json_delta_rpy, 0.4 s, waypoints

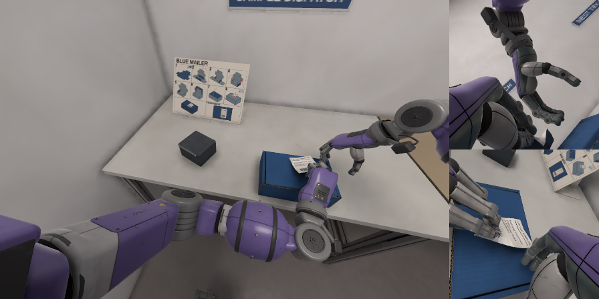R 497 -281 989, -14 -20 -97, 61 76 -24, 64, tips 15 7 125, 21 86 125, 4 86 125, -12 87 122. L 453 -199 995, 86 -5 -50, -46 31 -83, 0, tips 15 -42 124, 24 -49 125, 7 -49 125, -10 -44 55. Base. Head 12 47. Camera 132 17 1382, 67 14 -73, 21 -98 0

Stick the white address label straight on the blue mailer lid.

{"right": {"position": {"x": -0.1, "y": -7.7, "z": 0.9}, "rotation": {"roll": -0.1, "pitch": 0.0, "yaw": -0.1}, "grip": 0.67, "thumb": {"thumb_x": 0.1, "thumb_y": -0.5, "thumb_z": -0.8}, "index": {"index_x": 0.0, "index_y": -0.5, "index_z": 0.0}, "middle": {"middle_x": 0.0, "middle_y": 0.5, "middle_z": 0.7}, "ring": {"ring_x": 0.0, "ring_y": -0.2, "ring_z": 0.0}}, "left": {"position": {"x": 0.9, "y": -0.3, "z": 2.9}, "thumb": {"thumb_x": 1.8, "thumb_y": -11.7, "thumb_z": -4.2}, "index": {"index_x": -2.7, "index_y": 8.1, "index_z": -3.6}, "middle": {"middle_x": -1.0, "middle_y": 5.3, "middle_z": -2.8}}, "base": {"forward": 0.0, "left": -0.1, "turn_left": 0.0}}
